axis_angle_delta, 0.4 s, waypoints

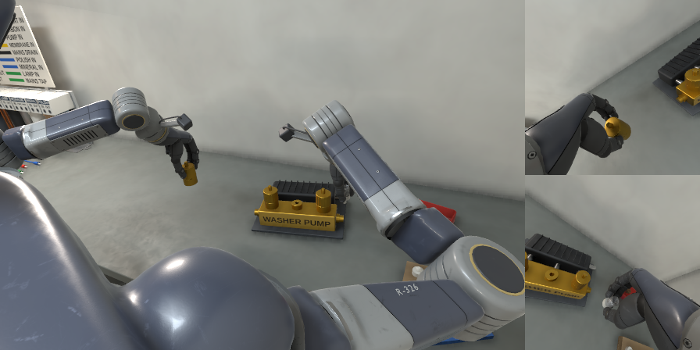R 599 -110 157, 0 0 -100, 100 -2 0, 15, tips 15 31 124, 24 61 125, 6 60 125, -10 43 56, -22 42 51. L 511 285 177, 0 0 -100, -97 -26 0, 30, tips 15 -24 124, 24 -70 125, 6 -70 125, -11 -43 56, -22 -42 51. Base. Camera -1 -333 594, 69 51 -51, 54 -84 -11

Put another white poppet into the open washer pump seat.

right position: 1.3 9.1 0.2; rotation: 0.04 0.00 1.00 5.2; gripper: 0.1; thumb: 0.0 0.9 -0.2; index: -0.1 -0.4 -0.1; middle: 0.0 -0.6 -0.2; ring: 0.0 0.0 0.0; little: 0.0 0.0 0.0
left position: 0.0 0.0 0.1; rotation: -0.87 -0.49 -0.04 0.1; gripper: 1.5; thumb: 0.1 -1.5 -0.4; index: -0.1 0.8 -0.2; middle: 0.0 0.6 -0.2; ring: 0.0 0.0 0.0; little: 0.1 0.1 0.1
base: 0.0 0.0 0.0
